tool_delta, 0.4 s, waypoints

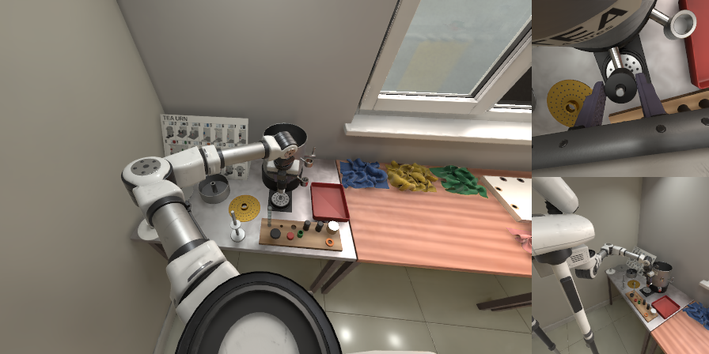R 67 585 512, 5 97 23, 98 0 -18, 39. Base. Camera 740, 0 74 67, 100 0 0

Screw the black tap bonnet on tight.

R500500501478500588495 B500500500
